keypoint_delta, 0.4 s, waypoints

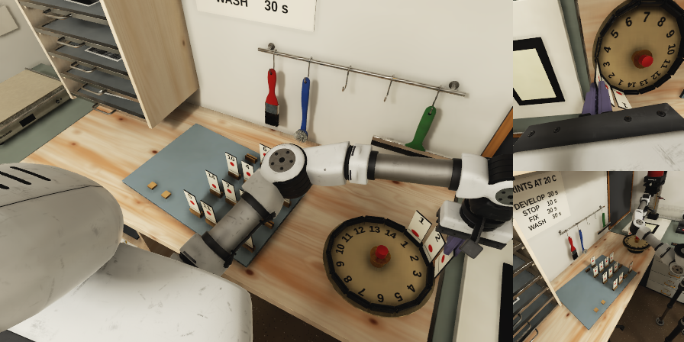R 375 623 329, 0 100 1, -92 0 38, 2. Base. Camera 844, -4 74 67, 100 5 0

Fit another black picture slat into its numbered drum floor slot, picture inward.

R500517501498500502506500498 B499500500
